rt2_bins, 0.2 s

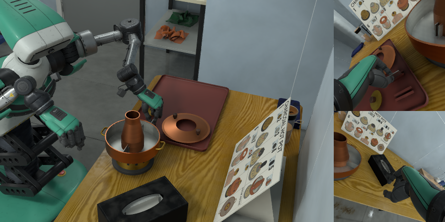R 563 -244 223, 11 4 -99, 99 8 11, 11, tips 15 28 124, 15 66 125, 6 43 74, -10 41 66, -21 39 60. L 578 187 40, 5 1 -100, -98 -19 -5, 0, tips 15 -39 124, 17 -52 126, 6 -44 67, -10 -40 59, -21 -40 53. Base. Camera 1221 -914 1017, -38 72 -59, 87 50 5

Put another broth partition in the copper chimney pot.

0 128 128 128 128 128 128 226 128 128 128 128 128 128 128 128 128 128 128 128 128 128 128 128 128 128 128 128 128 254 128 128 128 128 128 128 128 128 127 128 127 127 128 127 127 128 128 128
